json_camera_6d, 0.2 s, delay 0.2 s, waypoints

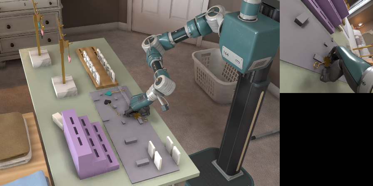R -13 109 1555, -11 63 77, -98 8 -20, 26, tips 16 18 107, 16 75 108, 7 44 74, -10 40 66, -22 39 59. Base. Camera 1786, 5 -81 -59
{"arm": {"position": [-0.013, 0.109, 1.555], "rotation": [0.189, 0.774, -0.604, -0.976, 0.081, -0.202], "gripper": 0.026, "thumb": [0.016, 0.018, 0.107], "index": [0.016, 0.075, 0.108], "middle": [0.007, 0.044, 0.074], "ring": [-0.010, 0.040, 0.066], "little": [-0.022, 0.039, 0.059]}, "base": [0.000, 0.000, 0.000]}

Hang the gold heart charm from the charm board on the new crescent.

{"arm": {"position": [-0.013, 0.109, 1.555], "rotation": [0.193, 0.772, -0.606, -0.976, 0.090, -0.196], "gripper": 0.014, "thumb": [0.017, 0.027, 0.107], "index": [0.017, 0.069, 0.108], "middle": [0.007, 0.044, 0.073], "ring": [-0.010, 0.041, 0.066], "little": [-0.022, 0.039, 0.059]}, "base": [0.000, -0.001, -0.001]}
